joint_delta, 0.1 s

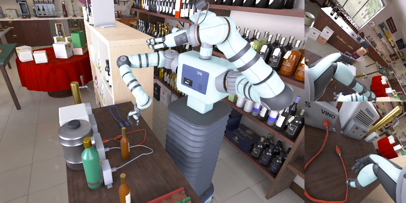R joints 81 50 -107 120 -151 103 -51, 351 -211 95, -10 12 -99, 38 -91 -15, 26, tips 13 20 104, 18 59 105, 3 58 105. L joints 89 71 -34 99 137 -66 122, 427 94 698, -17 -99 -4, -90 14 42, 81, tips 13 10 103, 18 -89 104, 3 -89 105. Torso joints 373. Base. Camera 880 604 822, -55 -67 -50, -78 63 2

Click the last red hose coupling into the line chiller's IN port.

R515485477489487512589501t499499500i500500500m500500499 L504499500497502497501500 T498
